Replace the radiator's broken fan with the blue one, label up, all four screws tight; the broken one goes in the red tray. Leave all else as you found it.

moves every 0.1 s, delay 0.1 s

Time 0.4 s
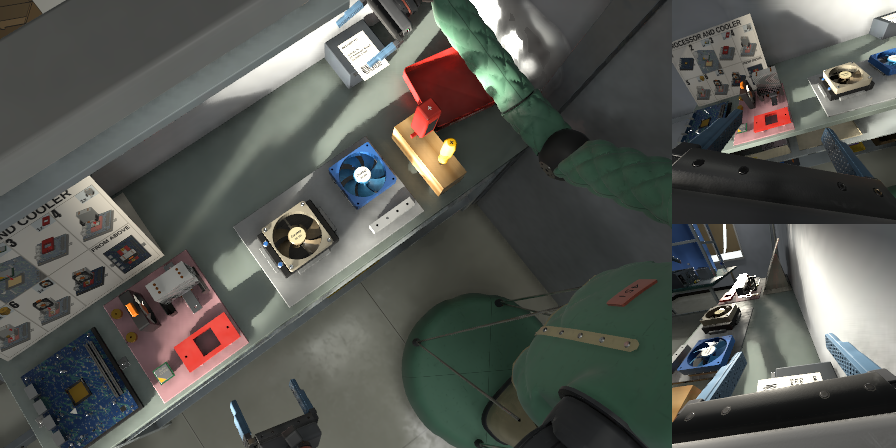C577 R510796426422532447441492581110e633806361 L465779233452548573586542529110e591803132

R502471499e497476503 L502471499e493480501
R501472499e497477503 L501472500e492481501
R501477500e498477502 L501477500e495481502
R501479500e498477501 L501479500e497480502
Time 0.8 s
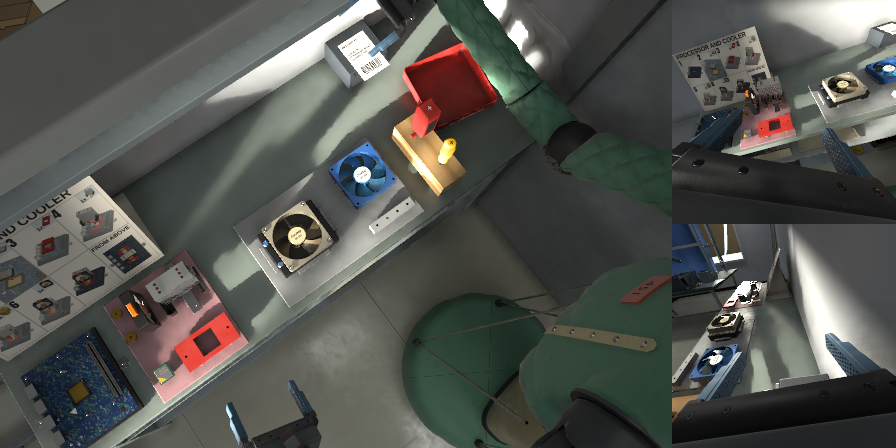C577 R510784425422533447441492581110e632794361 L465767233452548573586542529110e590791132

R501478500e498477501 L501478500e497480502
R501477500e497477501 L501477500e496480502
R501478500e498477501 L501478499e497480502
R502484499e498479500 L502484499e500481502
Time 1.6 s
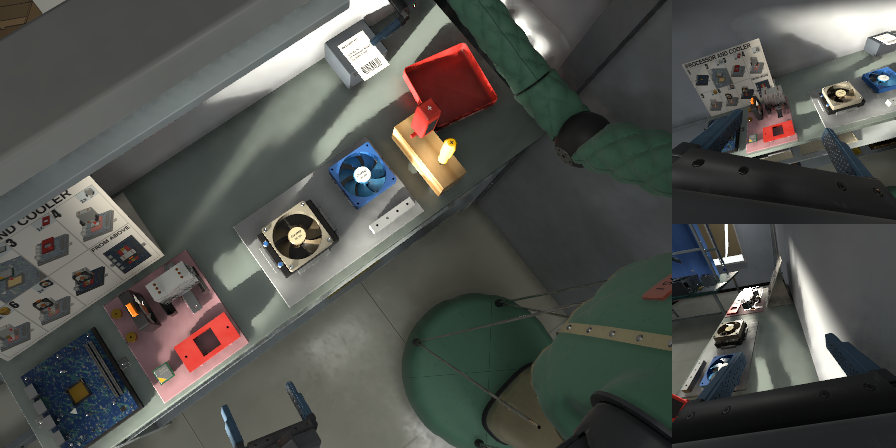C577 R511774425422533447441492581110e633782360 L465757233452548573586542529110e592778132

hold
hold
B500505497
B500514492
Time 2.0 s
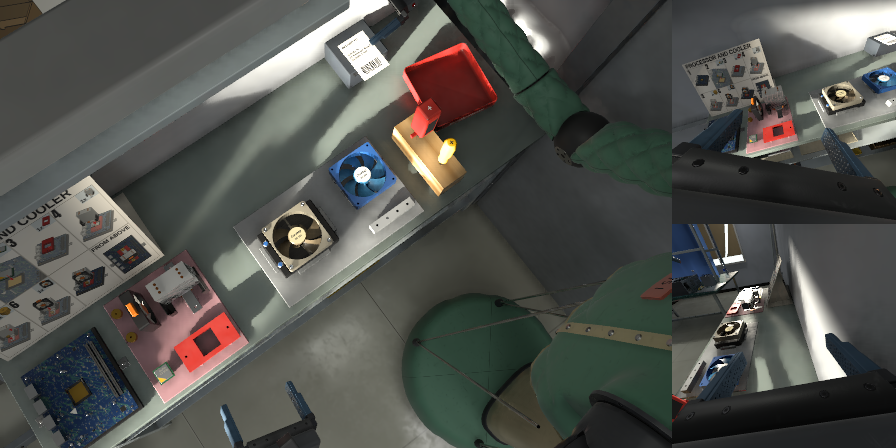C577 R510773426422532447441492581110e632782360 L465757233452548573586542529110e592779132

B500524487
B501532482
B502540477
B502547473
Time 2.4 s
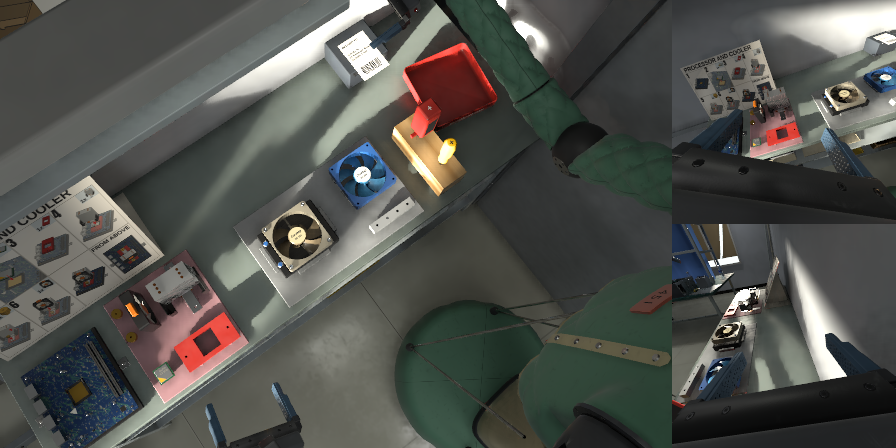C577 R511773423420532450445492583110e630782354 L457757233455548575587542525110e581778127

B502553470
B502555468
B502556468
B502555469
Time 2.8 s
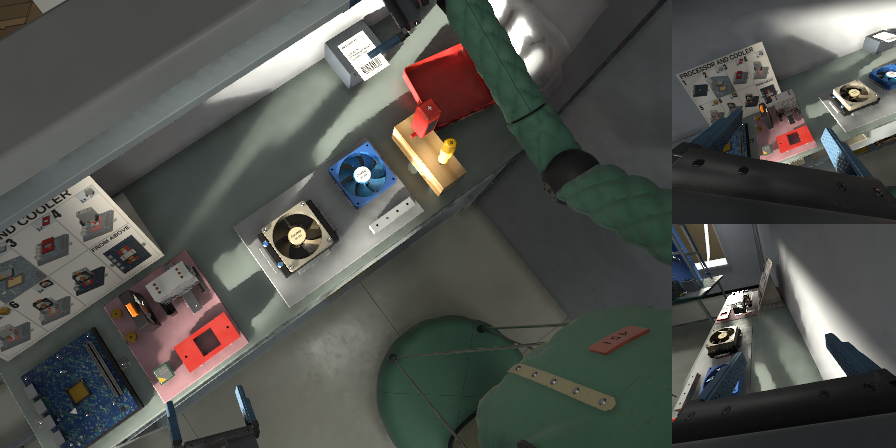C577 R511773418416533457453492588110e624782339 L441757234462548579589542518110e556779118

B501553470
B501549472
B501541477
B501534481
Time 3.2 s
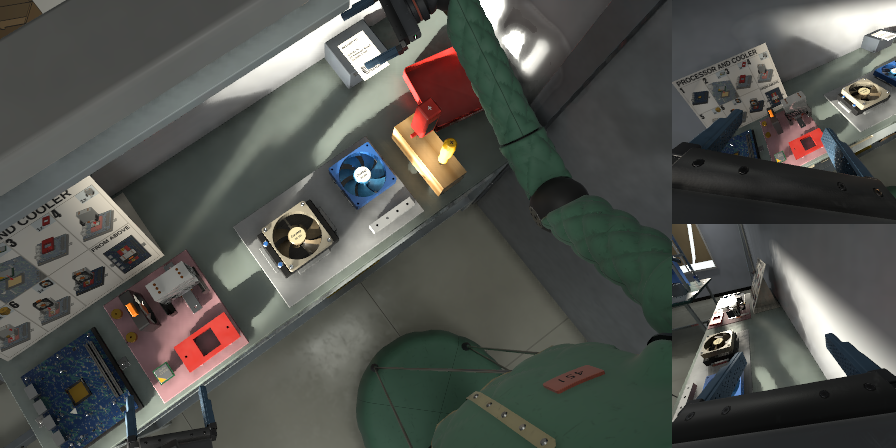C577 R510773413412533465460492591110e617782325 L425757235469548582590542510110e529779110

B501524486
R504499501 B500515492
hold
hold
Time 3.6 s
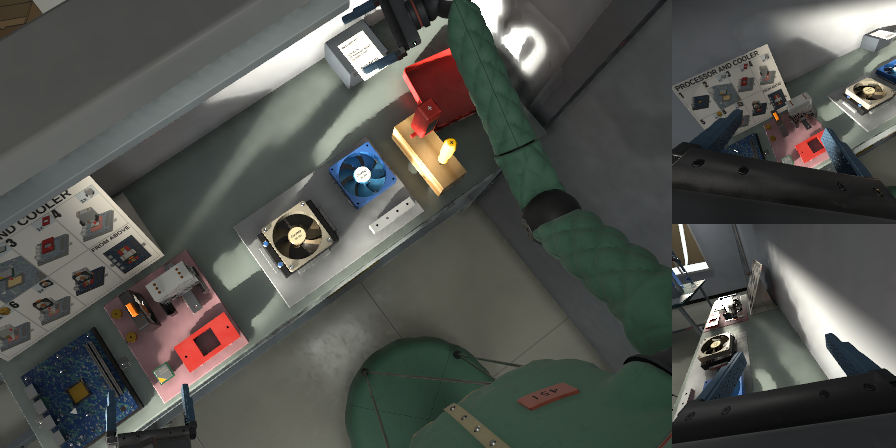C577 R510773411411533468463492593110e612781318 L418757236472548583591542507110e516779107

hold
hold
hold
hold
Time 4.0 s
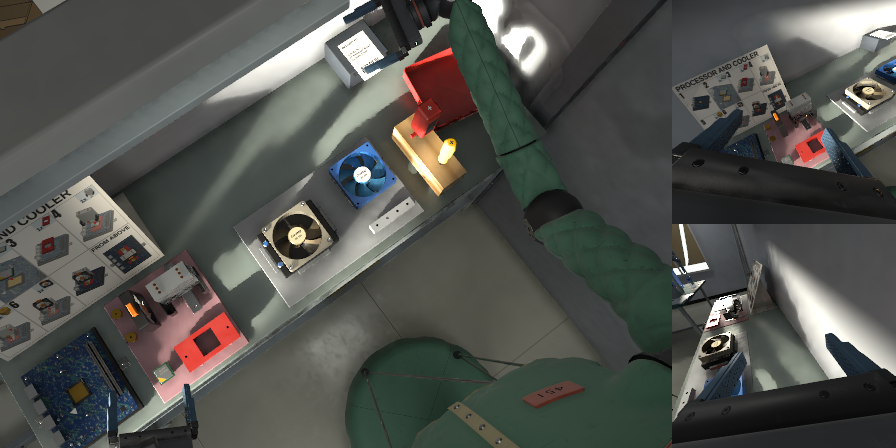C577 R510773411411532468463492593110e612782317 L419757236472548583591542507110e516779107

hold
hold
hold
R503498499500502500500
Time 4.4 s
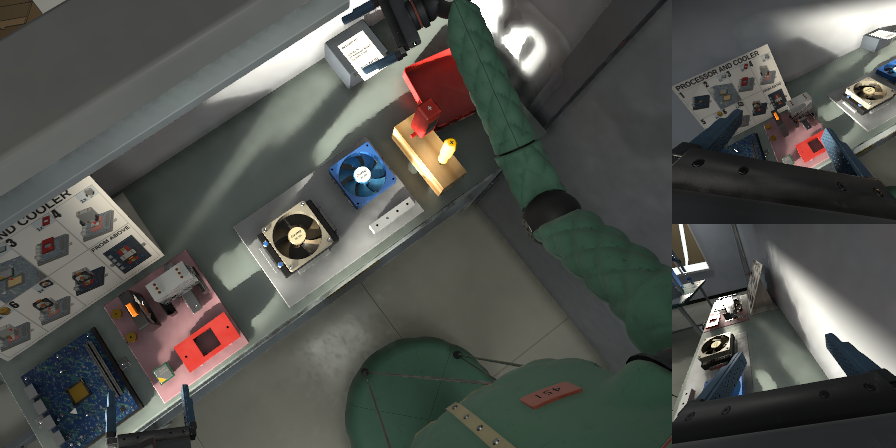C577 R510773411411533468463492593110e612782317 L418757236472548583591542507110e516778106

R504497497499505500495
R506495495499510500500
R508494494499514500492
R510493493498516500500
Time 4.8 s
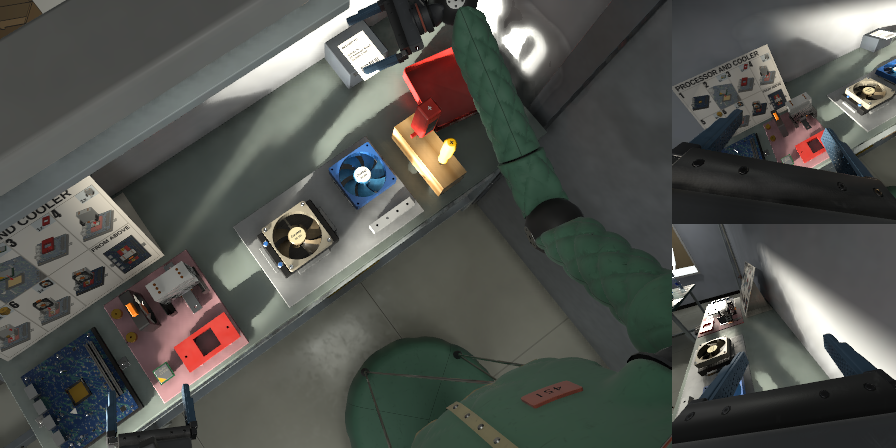C577 R511772410408533477473493596102e614784313 L419757236472548583591542507110e516778107

R511493492498517500496
R511493492498518500500
R512493493498518500496
R512493493498518500500
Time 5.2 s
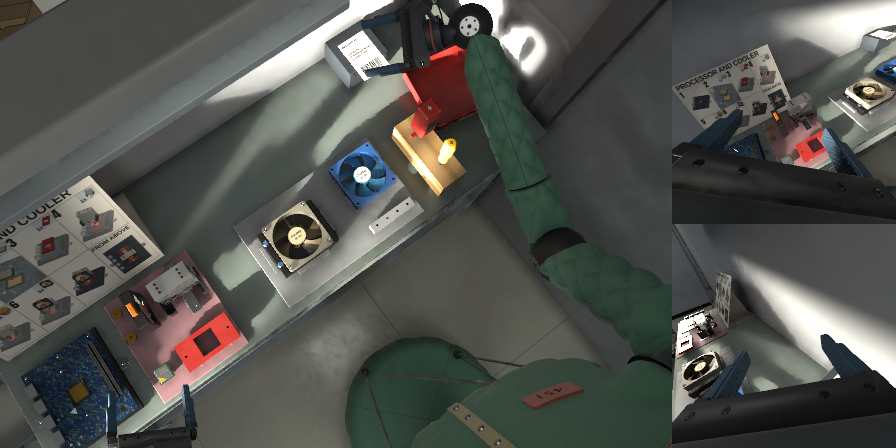C577 R516770407405533499498496600094e617791300 L419757236472548583591542507110e516779107

R512493493498518500496
R513493492498518500500
R514493490498518499495
R518495486497517497500
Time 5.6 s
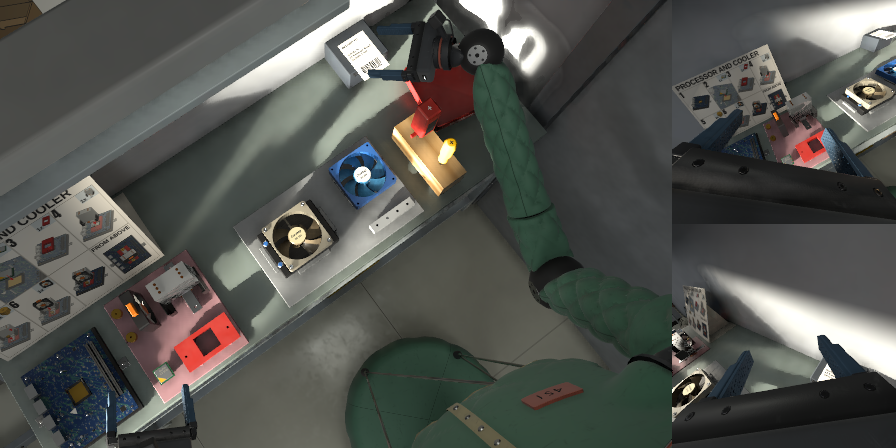C577 R521767404409534523524499597085e617796287 L419757236472548583591542507110e515779107

R523498482496517496494
R529501477496516494500
R532503472495514492494
R534504470494514490500
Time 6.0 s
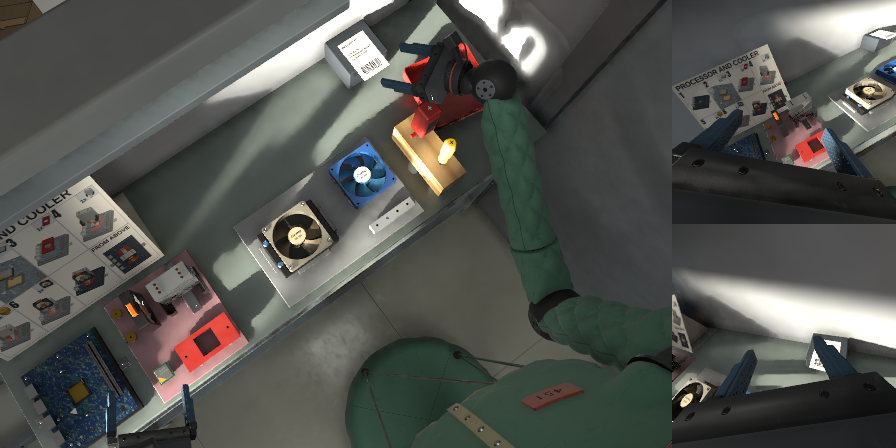C577 R531767395419542542546501589073e617801271 L419757236472548583591542507110e515779107

R535505469494514490495
R536506468494514490500e485504458
R535508469493514490500e472502455
R531513471493513491500e470499457
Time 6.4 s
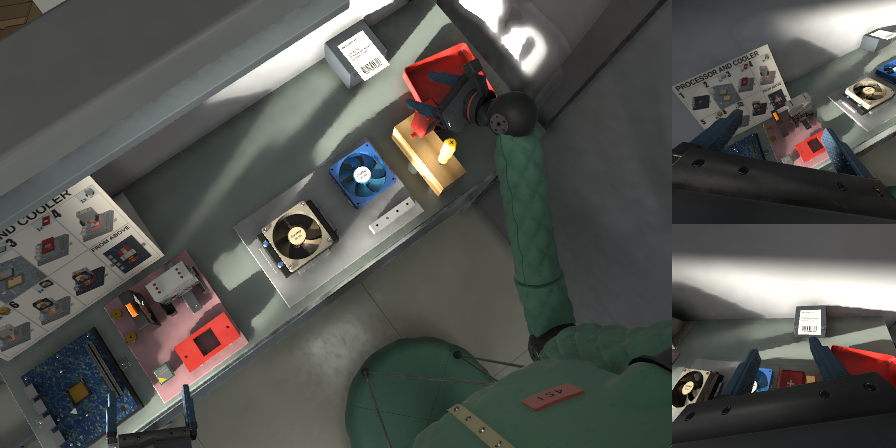C577 R547770381438558553566501575068e613803249 L419757236472548583591542507110e515779107

R527517475493511491500e477498464
R521517483494508493500
R513512490496505496497
R507507496498502498497
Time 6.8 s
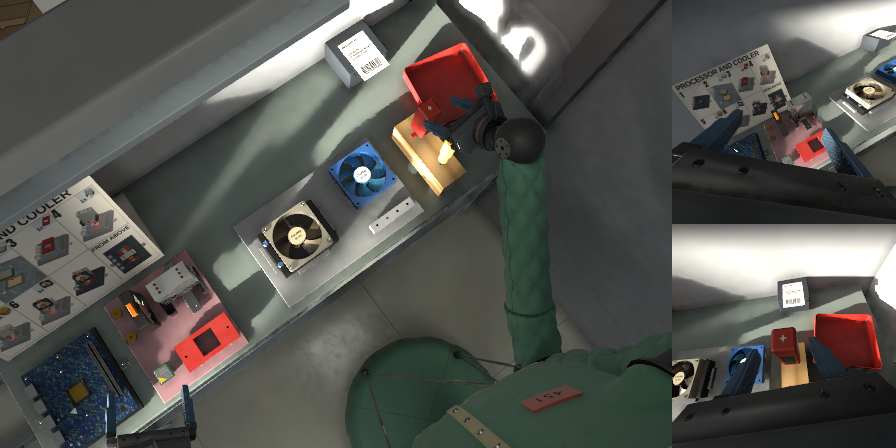C577 R555776373450567555574500567068e607802238 L418757236472548583591542507110e515779107

R502502499499500499497
hold
R501499499
hold
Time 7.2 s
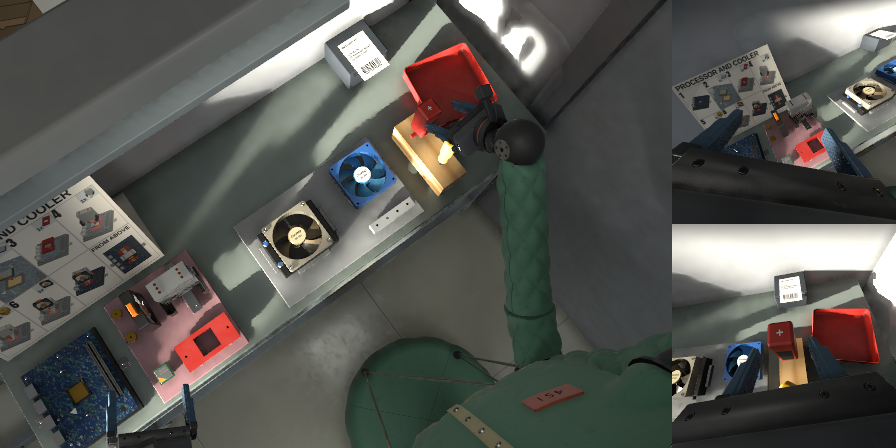C577 R556777373452568555575500566065e607802237 L419757236472548583591542507110e515779107

hold
hold
R501499500
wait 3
R502498499
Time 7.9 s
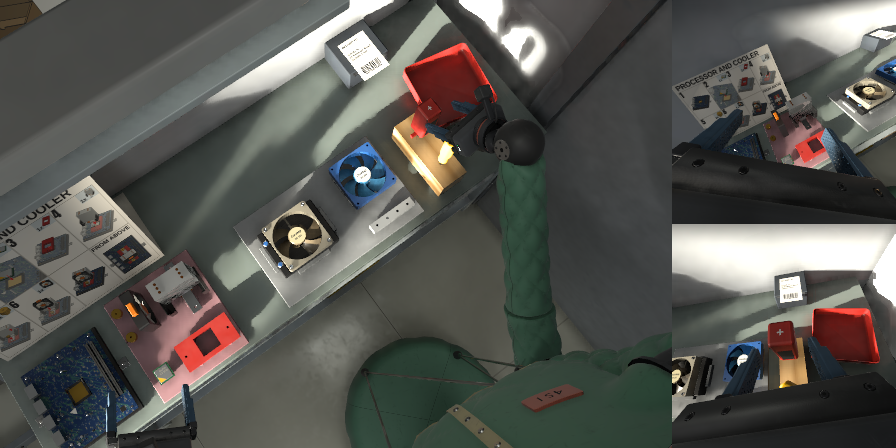C577 R555777373452568555575500567065e607802237 L419757236472548583591542507110e515779107

hold
hold
hold
R499502502
R496506505500501500500
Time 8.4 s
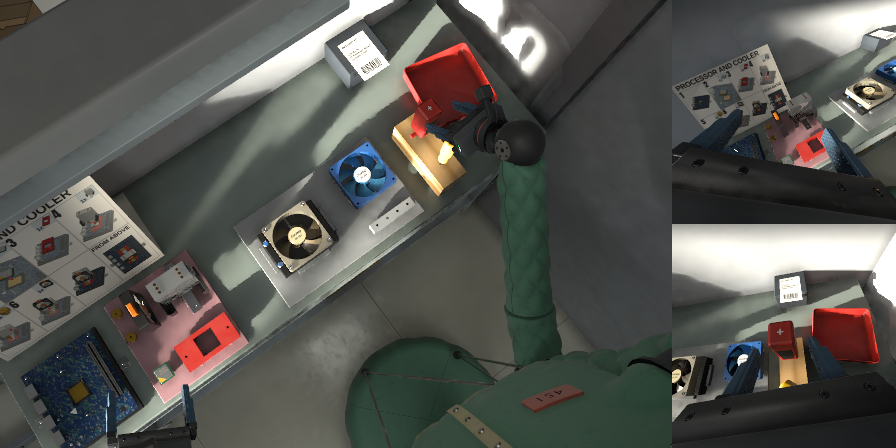C577 R556777372452568555575500567065e607802237 L419757236472548583591542507110e515779107

R492512510500502501500
R488517513500502501500
R486520515500502500500e491499504
R487519515500502500500e503501509
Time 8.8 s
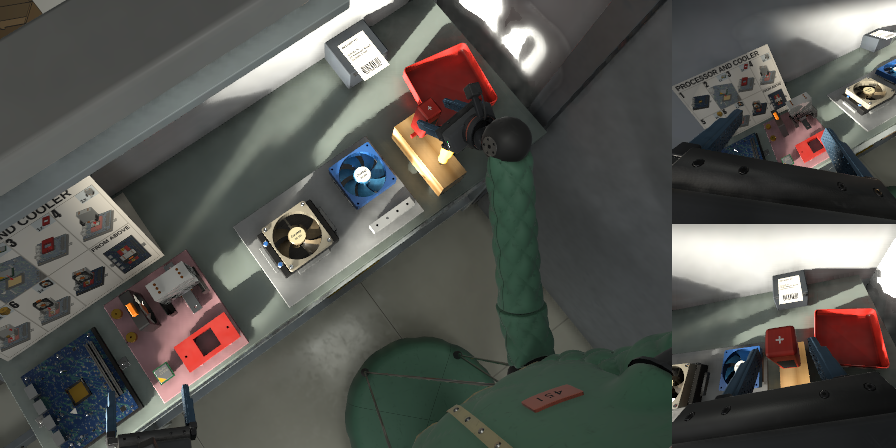C577 R551783377452568556576500565065e604802237 L418757236472548583591542507110e515779107

R491515512500502500500e507501509
R495509507e502501505
Re498500501
R500500500
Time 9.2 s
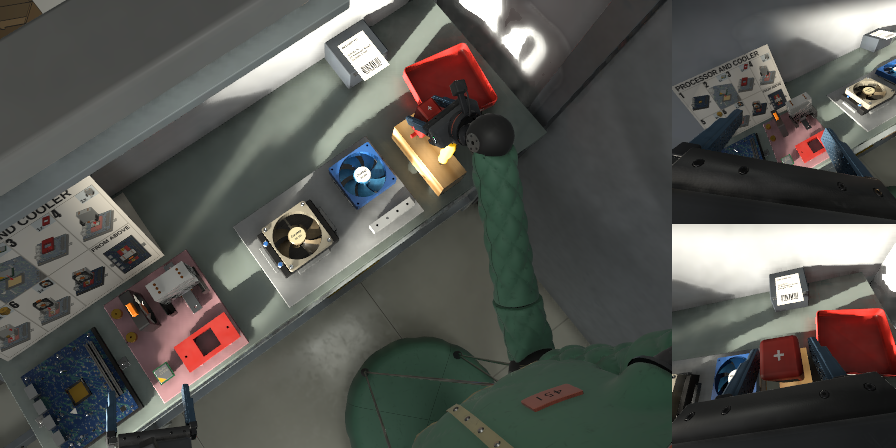C577 R547789382454568557578500563065e605802240 L419757236472548583591542507110e515779107

hold
R501499500501500500460
R501499500501500500460
R501499500500500500460
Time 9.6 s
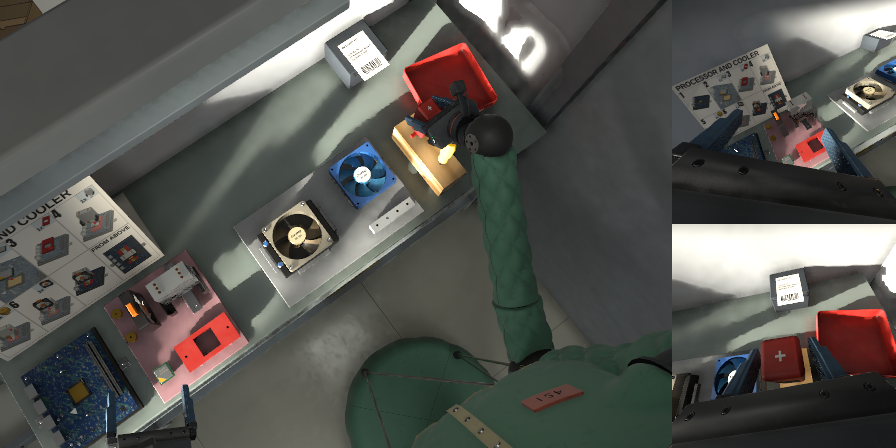C577 R547789381454568557577500563065e605802240 L418757236472548583591542507110e515779107

R501499500500500501460
R501499500500500501460
R501499499500500500490
R501499499500500500490
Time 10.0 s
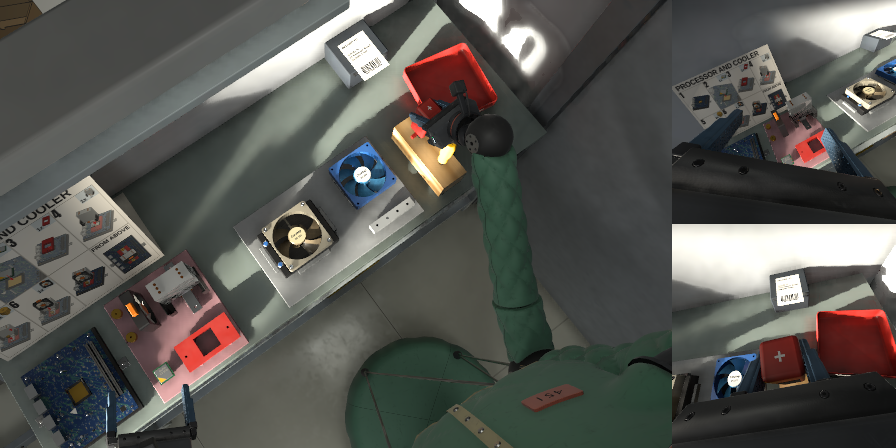C577 R547789382454568557578500563042e605802240 L419757236472548583591542507110e515779107

R502499499500500500490
hold
hold
R501499500
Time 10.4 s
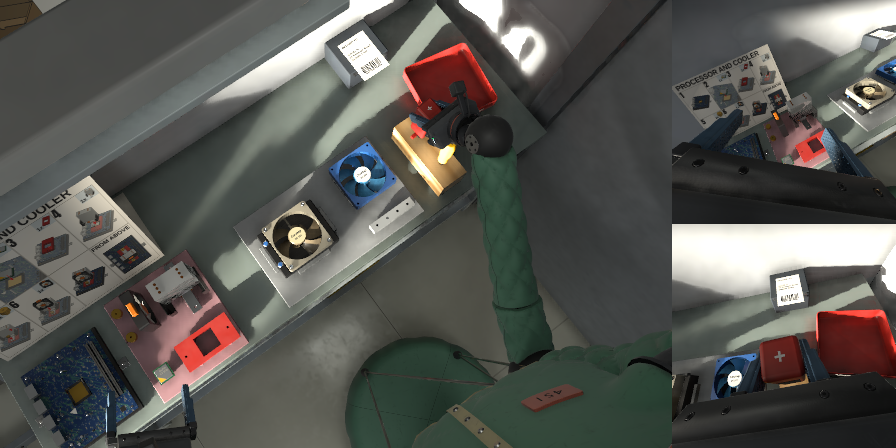C577 R547789382454568557578500563042e605802240 L419757236472548583591542507110e515779107

hold
hold
hold
R502494499
R502488499
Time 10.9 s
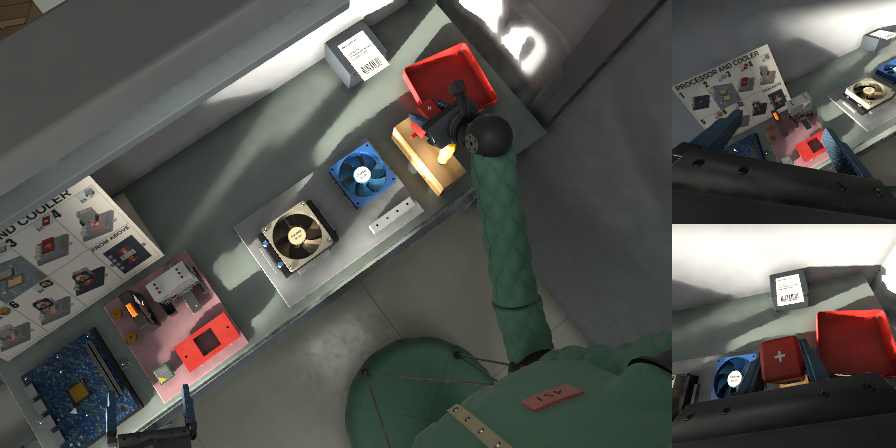C577 R547789382454568557578500563042e605802240 L419757236472548583591542507110e515779107

R502478500e495500510
R501470500e494499515
R502464499e492499518
R501461499e490499519
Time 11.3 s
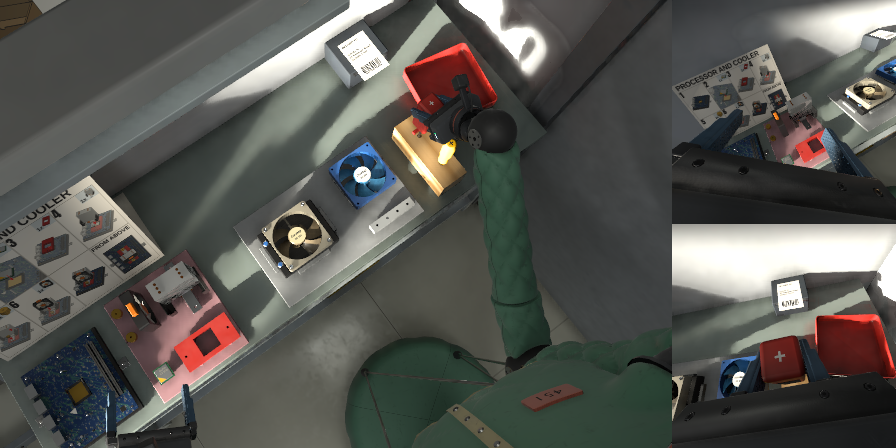C577 R547781382454568557578500563042e603802243 L419757236472548583591542507110e515779107

R498463497500498501500e491498520
R493470493500495501500e494498517
R485480485500490500500e500499511
R477490478500486500500e504501506 L502499500
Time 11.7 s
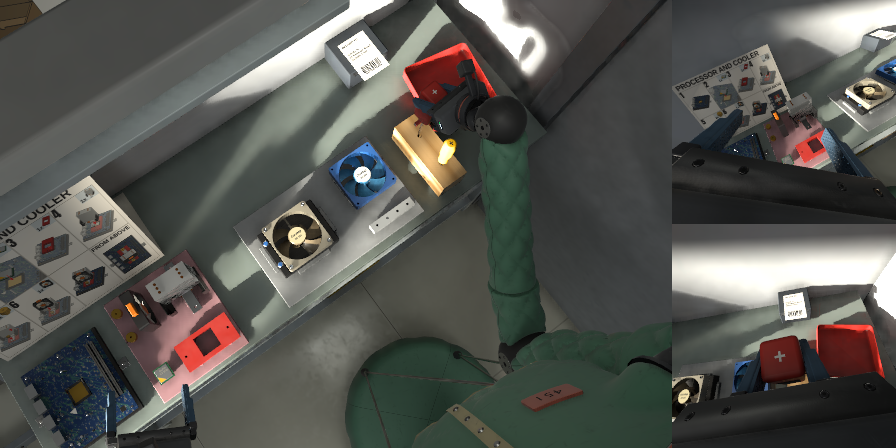C577 R545767380452568555575500566042e600801251 L418757236472548583591542507110e515779107

R472495474500483500500e506501504 L505500505500502499500
R470498473500482500500e506501504 L509502512501505498496
R470498473500481501500e505500505 L516506523502509495500
R469499472500481501500e504500506 L522510533502513493492
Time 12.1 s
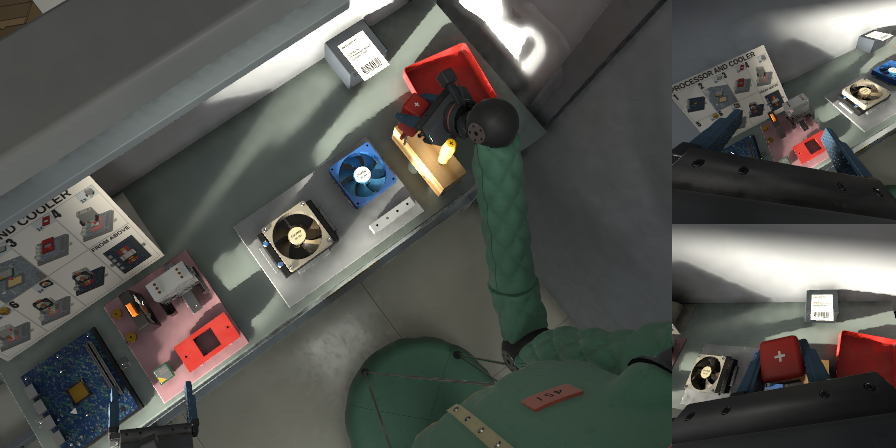C577 R534765370441568544559500581042e602802252 L420758238475548584591540504110e513779107

R470499471500481500500e503500507 L527512539502515492500
R470498471500481500500e502499509 L528512541502516491497
R471498471500480500500 L529512541502517491500
R471498471500480501500 L530511542503518491496
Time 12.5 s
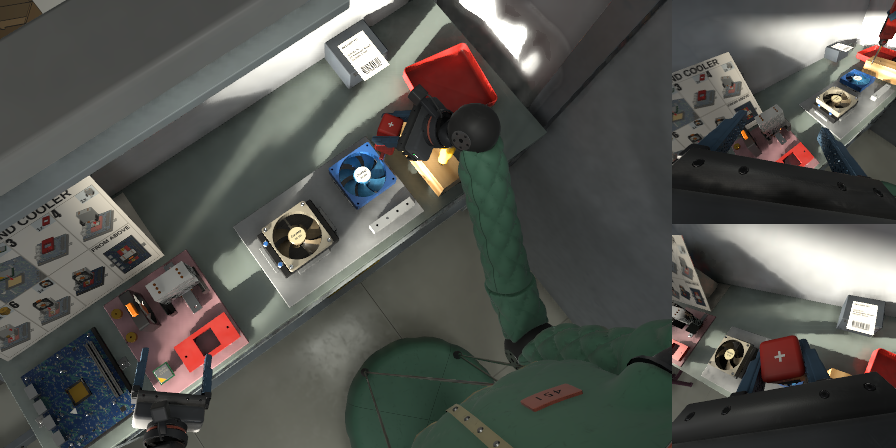C577 R520765359432568526535500594042e604802254 L430763254498547588594530487099e503781112

R472498472500481501500 L529511540503517491500
R472498472500482500500 L529511540503517491496
R472498471500481500500 L529511540502517491500
R471497470500481500500e493498515 L529512541502517491497e473513538
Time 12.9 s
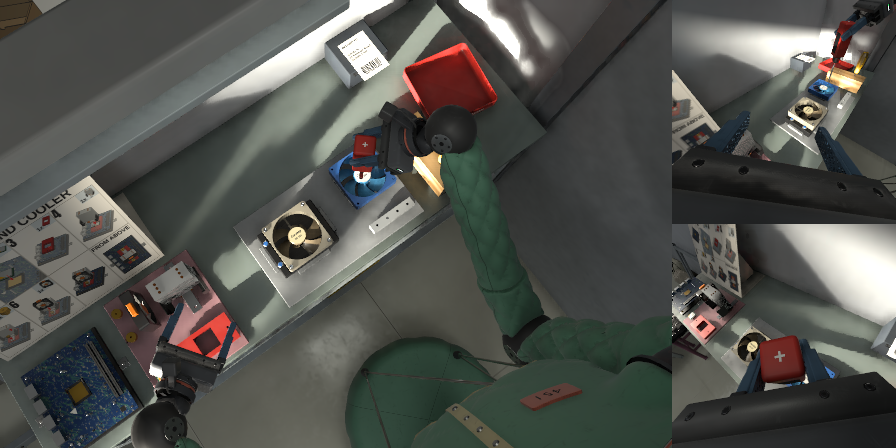C577 R508765347427568507509500600042e603801258 L441768271525542587592519464091e490785121

R472498472500481500500 L528511539503516491500e478513541
R473498472500481501500 L529510539503517491496e479513543
R473498471500481501500 L528510539502517491500e479511546
R474497471500481500500 L527510538502516492497e482510548
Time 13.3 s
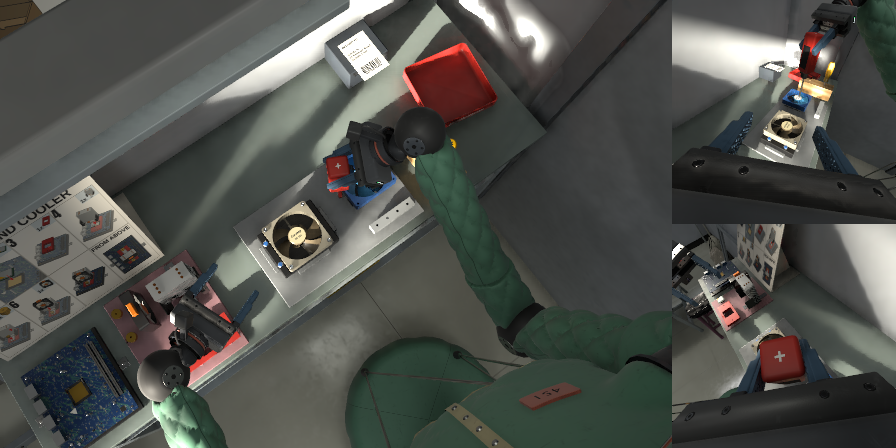C577 R495765335428568486481499598042e600800263 L453774289551534579582509443084e480790137

R473497471500481500500e497494530 L527510537503516492500e485510548
R473497471500481500500e506492543 L525509534502515492500e488509547
R475498474500482500500e504491543 L518506525501511494500
R477497474499483501500e500489542 L512503516501507497500
